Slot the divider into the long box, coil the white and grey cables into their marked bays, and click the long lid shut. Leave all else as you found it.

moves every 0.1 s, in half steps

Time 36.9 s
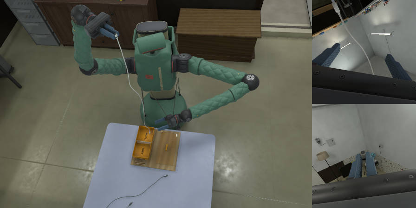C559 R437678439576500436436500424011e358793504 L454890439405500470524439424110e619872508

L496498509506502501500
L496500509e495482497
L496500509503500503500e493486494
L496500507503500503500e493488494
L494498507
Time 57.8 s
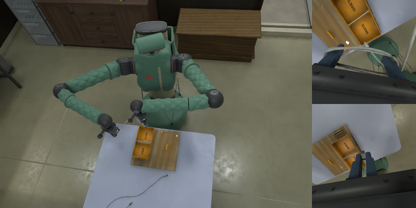C559 R381893426500600500408500540011e285859505 L426906457501600500442501582093e551847464

R506498501
R503496503498500500500
L501496502
hold
hold
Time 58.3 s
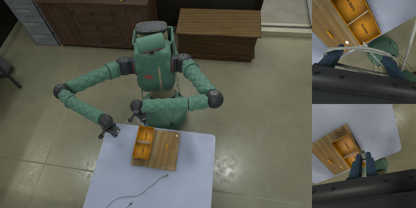C559 R381893426500600500408500539011e285859505 L426906458501600500442501582093e551847464

hold
hold
hold
hold
R502510499 L500512498
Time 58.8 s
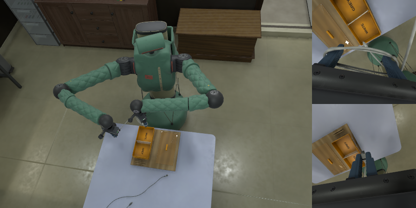C559 R381894426500600500408500539011e285859505 L426906458501600500442501582093e551847464

R501530496 L499530494
R498558489e501524488 L498558489e496540483
R497578485e501532486 L495580485e495548478
R496594483e500542484 L496598483e491560475
R494606480e500548482 L494606480e487564474
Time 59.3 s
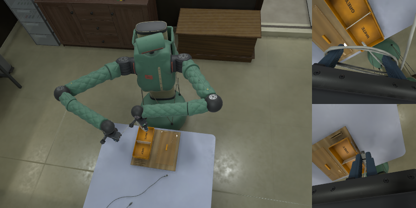C559 R381910423500600500408500539011e284865504 L425923454501600500442500582093e550855460

R496606481e503548480 L496608481e489568475
R498600483e503546480 L496604483e489568477
R498584489e504540482 L496588489e490558481
R499566496e503532486 L499570496e491548486
R500550502 L500552502e496540489
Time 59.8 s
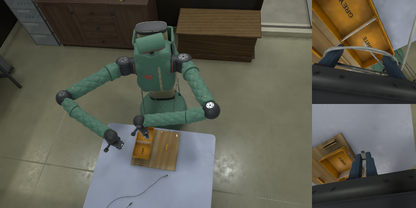C559 R379935419500600500408500539011e284875501 L424948450501600500442500582093e547868455

R501538506 L499542506e494534490
R499526512 L499530514e496528493
R500520518 L497524520e493520494
R499518520 L497520520
R497518520 L497520520
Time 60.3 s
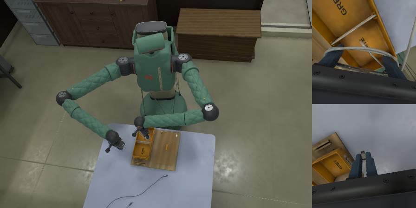C559 R379944422500600500408500539011e282878502 L423956454501600500442501582093e546873454

R499524514 L501524515
R500530508 L500532508
R501534504 L501536504
R501536502 L501538504
R501530502e507512489 L501532504
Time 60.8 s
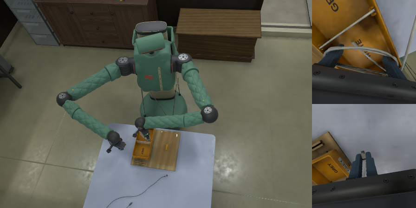C559 R378953424500600500408500539011e281883503 L423965456501600500443500582093e545878453

R501518502 L501520502500500502494
R501506502 L501508502
L501502502500496502490
R505498503 L501498502500488500490
R509498506 L500496500500480500490
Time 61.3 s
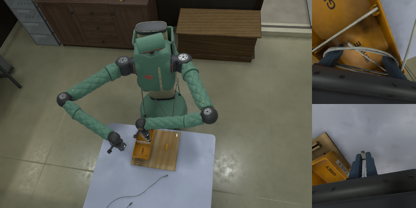C559 R379956424500600500408500539011e281883503 L423969456500600500439500579094e544880452

R510496509 L500496500500474500500
R510496509 L500496500500470502490e494502499
R510496509 L500496500500470502490
R510496509 L500496500500476500490
L500500500500484500480
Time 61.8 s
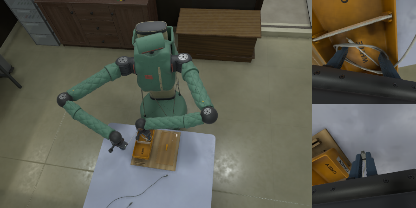C559 R381956426500600500408500539011e282883502 L423968455500600500422500562073e544879452

R503498503 L500496500500492500500
L501486502
L501474502
L501458502
L501442502
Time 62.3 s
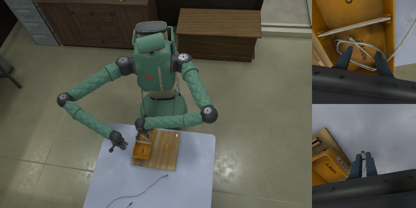C559 R381956426500600500408500539011e282883502 L423964455500600500419500559053e545877453

L501430502
L501428502e504468507
L502430500e498466508
L502436500
L500450502
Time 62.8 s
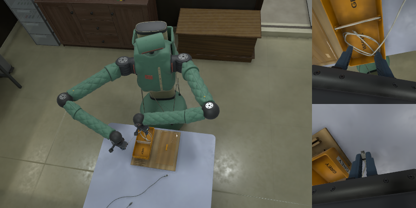C559 R381956426500600500408500539011e282883502 L423947455500600500419500559053e546867455

L501464502
L501482502
hold
hold
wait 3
R506494501 L506498501
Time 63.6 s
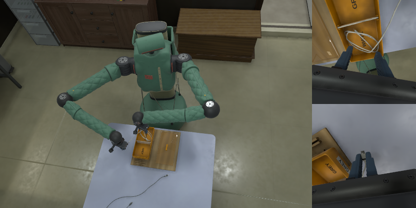C559 R381956426500600500408500539011e282883502 L422942455500600500419500559053e547865456

R506494499
L506496501
hold
hold
L504496501
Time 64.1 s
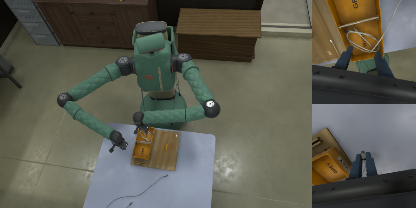C559 R382955426500600500408500539011e282883501 L423942455500600500419500559053e547865456

L515484499500498500500
R504496501500498500500 L531468499500496500500
R512494493500490502500 L551448500498492500500
R524490483500480502500 L566438499500488500500e561472531
R546486470500464500500 L581438496500484500500
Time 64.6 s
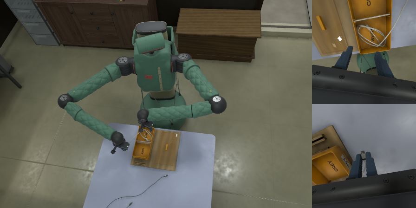C559 R385954423500600500404500530011e284882499 L435931454500600500415500553053e558860461

R567484460500448500500 L587446496500482500500
R584484456500434500500e573494427 L606450494500480500500
R595484461498426500500e579494426 L625452494500480500500e612498565
R598484476498424500500e575500433 L643454495500478500500e623504580
R596490492500422500500e572506439 L658454494500476500500e628510594
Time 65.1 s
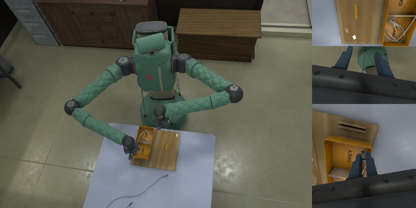C559 R408951414500600500405500468011e300880483 L466919452500600500407500537053e585857478

R591494507500420500500e566508448 L662458493500476500500e626522601
R589496523498416500500e560508454 L662460493500478498500e615524605
R585500540498408500500e554510461 L660464490500478498500e606532607
R581500556500402500500e549512466 L656464491500478498500e593536604
R570502568500396500500e541514473 L642470492500480498500e575536592
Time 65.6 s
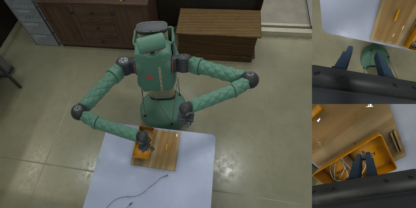C559 R431951423500600499459499409011e314881472 L508910450499600500402499517053e617864508

R559500573500396500500e532512479 L617474492500482498500e553530572
R545502578500392498500e524512483 L592478495500484498500e537524554
R534502576502396500500e517512488 L560486498500486498500e521516532
R523502577502392500500e512514491 L531490497500490498500
R515502575500394500500e505514495 L510494500500492498500
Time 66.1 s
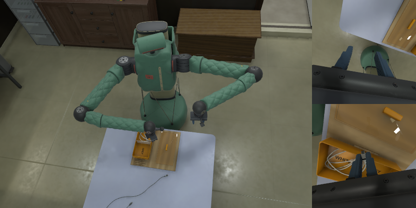C559 R441953442500600500552500415011e319882469 L526907449500600500400499505053e627869523

R503504575500392498500e498510501 L500496502
R491504572500392500500
R480504561500394500500
R471506553500394500500e472516516
R464508541502396500500e467514519
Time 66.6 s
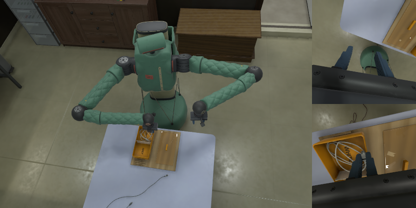C559 R437955459500600499600500496011e314884472 L526907449500600500400500504053e627869523

R460506530500402500500e468514521
R461506518500412500500e468514521
R467508511500426500500e473512518
R478512505500452500500
R489516502500478500500
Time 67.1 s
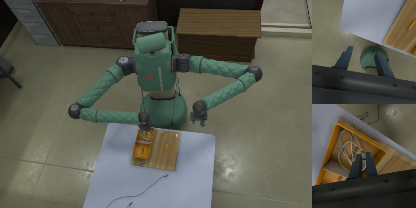C559 R429958462500600500583500555011e306887478 L526907449500600500400500504053e627869523

R496522501
R498528501
R500526502
R500520502500500500511
R498508501
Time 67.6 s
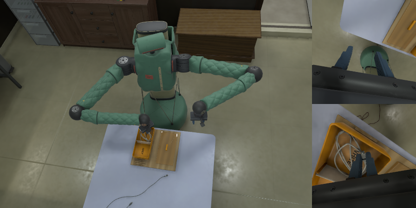C559 R429964462500600500582500557011e306890477 L526907449500600500400500504053e627869523

R498502501
hold
hold
hold
hold
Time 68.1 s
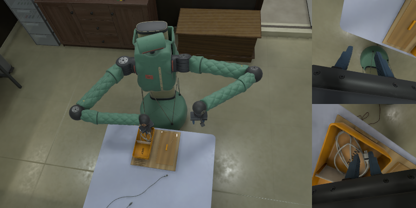C559 R429964462500600500582500557022e306891477 L526907449500600500400500504053e627869523

hold
R496498501 L496496501
hold
hold
hold
hold
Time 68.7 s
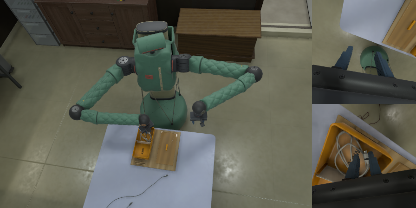C559 R429964462500600500582500557022e305891478 L526907449500600500400500504053e627869522

R500480502
R500458502
R498438500e501466502 L497496503
R497430495
R490434481
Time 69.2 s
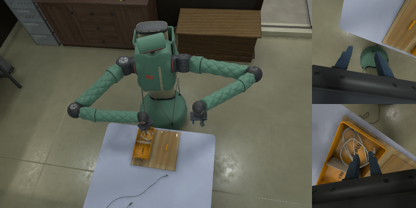C559 R429951461500600500582500557022e305884479 L526906449500600500400500504053e627869522

R483444465
R480460461
R483472465
R490484481
hold
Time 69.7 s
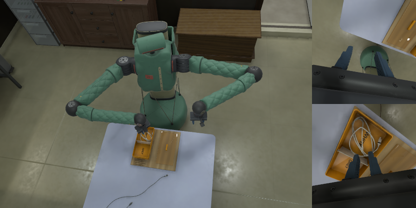C559 R425944453500600500582500557022e303881481 L526907449500600500400500504053e627869522

hold
R498498501
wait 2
R508500483500512500500 L498496501500484500503
R517502463500528500500e532498477 L500496502500464500508
R531504437500546500500 L500498502500444500500
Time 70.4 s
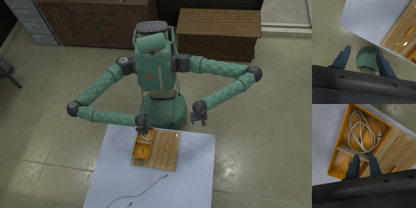C559 R428944447500600500589500545022e305880479 L526906449500600500401500487061e627869522

R540504415498562500503 L500498502500426500507e495492495
R548506398498574500500 L498498501500414500500
R552506391498580500504e580506449 L497496503498408500507
R553508389500580500500e581504451 L497496503498406500500
R552506393498580500500e587506453 L497494503500406500506
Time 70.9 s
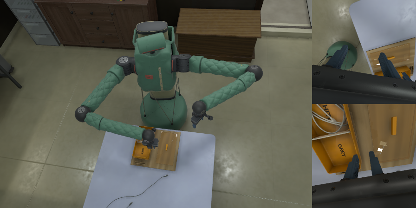C559 R441947420500600501598500479026e322880468 L526907449500600500440500420081e627867523

R552508391498580500500e589512455 L497496503500406500500
R553506389498582500500e594510456 L498496501500406500507
R552506391498580500500e598512459 L498496501500408500500
R552506391498578500503e604518461 L498496501500406500506
R551516395498574500500e607524463 L499496504500406500500
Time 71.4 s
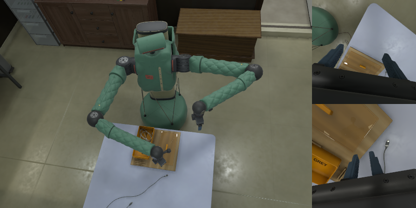C559 R455950390500600501559501419029e345881458 L526906449500600500522500402094e626864524

R546530402498566500500e604530469 L499496504500406500507
R537552422498546500500 L497496503500408500500
R525568444498524500500 L496496501498408500506e493488494
R515564464498510500500 L496496501498410500500
R509550479 L497496503500416500503
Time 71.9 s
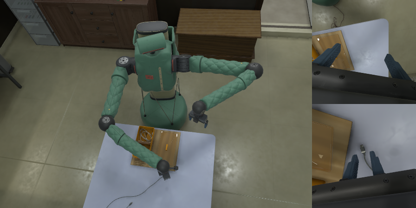C559 R463965374500600501533501405029e364890452 L526906449500600500587500451110e626861525

R504524493 L499496504500434500500e495494495
L500496502500452500500
L498496501500476500500
R498496501498500500500
hold
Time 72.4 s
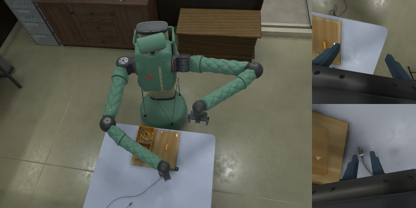C559 R464967373500600500533500406029e365893452 L526906449500600500598500478110e626860525

hold
R498508510500494500493
R498520516500486500492
R497526514500488500500
R498522508500496500477e513518499
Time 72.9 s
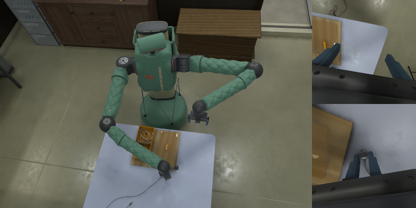C559 R463972375500600500539500408012e364895452 L526906449500600500597500478110e626860525

R497514503
hold
hold
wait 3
R499494504
R499478504
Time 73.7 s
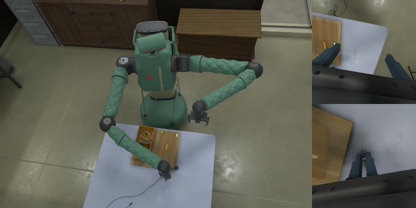C559 R464972375500600500539500408011e364894452 L526907449500600500597500478110e626860525

R498448501
R498424501e513470499
R499408504500502500500e512460501
R499406504500508498500e510468500 L497496505
R499400504501514494500e506466501 L485500511504496507500
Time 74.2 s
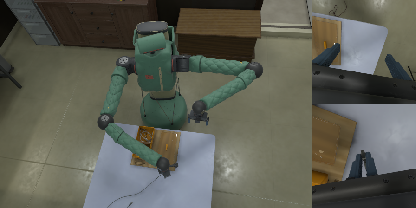C559 R464954375500600500537500407011e363885453 L526906449500600500597500478110e626861525

R497394503504522493500e505462503 L471504518507490514500
R496382507504528491500e499462506 L466504521508488516500
R495370511503532488500e492458508 L463500524512486519500
R491356512501538486500e487448511 L449498535518480527500
R491344514502542484500e484446515 L432498546525472535500
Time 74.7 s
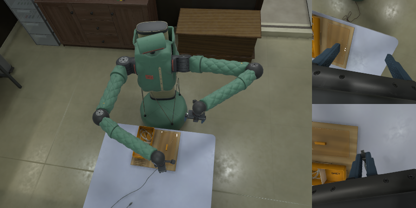C559 R463922377510600501511500401011e358871456 L517908455482598509598519491110e627863526

R490336516500544482500e481444518 L427492547528466537500
R486330515498546481500e480438522 L426486544532464538500
R486328517496546481500e482438525 L427476540536462537500
R486322517495546478500e483434527 L425468538541458536500
R484320517493544478500e485432529 L429460533545456535500
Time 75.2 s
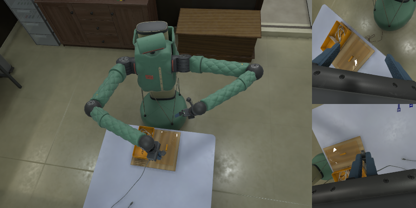C559 R460878380526596491469499405011e349852464 L498904465446581524583545533110e629867527

R484322517492540480500e490432533 L434456528547456536500
R481320518490538479500e494432534 L440454519549454534500
R483324519489536479500e498434534 L446452510552454531500
R481326518486532480500e502436533 L451448501555456529500
R479328518484526480500e507440532 L456450494557456528500
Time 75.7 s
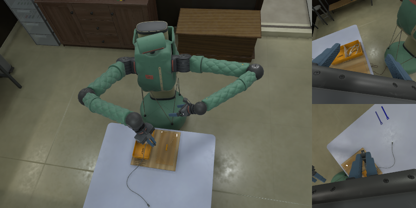C559 R456831385537588472439500421011e345832475 L483892469416548526546538580110e631871529

R479336518484520482500e511446531 L464452485558456526500
R481338518484516482500e515450530 L472454479560456524500
R483338521480512479500e514452528 L478458470564456525500
R481336520476510478500e510456529 L485464466566458524500
R478330522473510475500e510458529 L491472461567458522500
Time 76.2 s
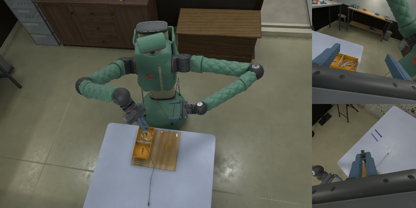C559 R451789389547575452429500430011e345817485 L476881462402518507506490599110e632874532

R478328524471510473500e512460529 L497476462567462520500
R478332526470508472500e512464527 L501482480569474520500
R477332528470508472500e513466526 L503484497573484523500
R479340530469506474500e515468524 L503486505573492523500
R479348530469506474500e515472522 L505486505571494523500
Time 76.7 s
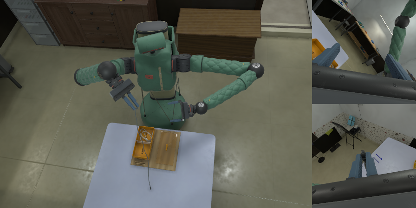C559 R446745395557547433424500435011e346805495 L477877457400501491493431572110e634876535

R478360532471506477500e514476520 L506486501571494523500
R479370536472504479500e516476518 L506486499572496525500
R483386539475502482500e514478518 L507486497572496527500
R484398543479502483500e515482516 L510490494570496527500
R485402556483498486500e513482515 L512492491570498527500
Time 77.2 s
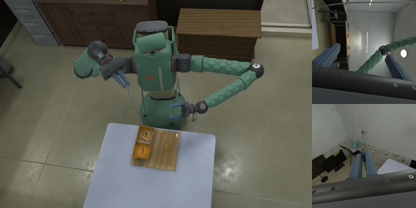C559 R442713405561519423422500438011e348798502 L479874456403486482512402514110e636881538

R484406568486492489500e513482515 L512494491570498527500
R486408579488488489500e513484513 L512496491568498526500
R487414583488484489500e514488511 L513498489564498525500
R487420583490482489500e514490509 L513502487563498527500
R487426581492482492500e515488508 L514502485560498526500
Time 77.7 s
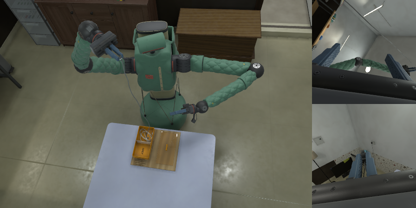C559 R439690424570505429429500429011e349793509 L483874453408478469535417456110e637885542

R490436576493484494500e516486510 L511502488548500522500
R491446566495488495500 L508502492535500516500
R491464549 L505502495526498512500
R492476533 L505502495524498512500
R496488518 L502500499515500508500
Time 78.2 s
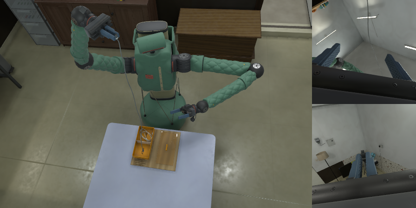C559 R437678438576500435435500424011e351789513 L486876450412475461546443432110e638888543

hold
R498498501 L498498501500500500500
R495498503
L497496503
hold
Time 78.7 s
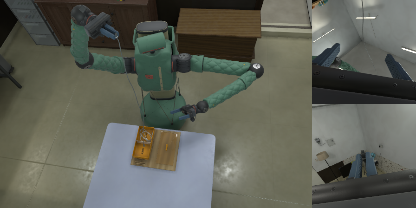C559 R437678439576500435435500424011e351789513 L486876450412475460547445431110e638888544

R496498507
R494498507 L495496505
R494498507
L497496503
hold
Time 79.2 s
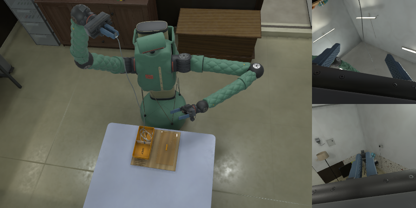C559 R437678439576500435435500424011e350789513 L486876450412475460547445431110e638888544

hold
hold
hold
hold
hold
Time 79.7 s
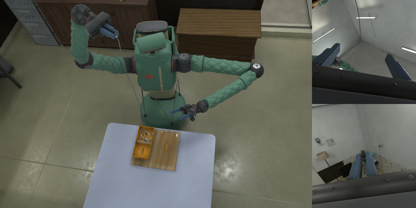C559 R437678439576500435435500424011e350789513 L486876450412475460547445431110e638888544

hold
hold
hold
hold
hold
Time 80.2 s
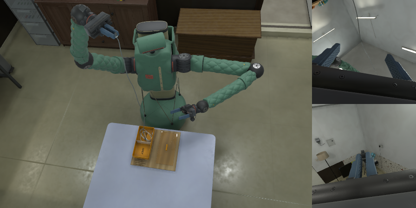C559 R437678439576500435435500424011e350789513 L486876450412475460547445431110e638888544

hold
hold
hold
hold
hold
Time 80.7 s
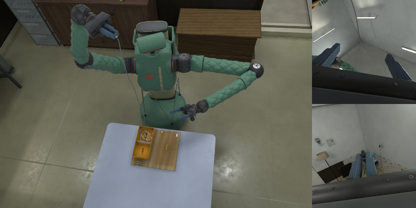C559 R437678439576500435435500424011e350789513 L486876450412475460547445431110e638888544

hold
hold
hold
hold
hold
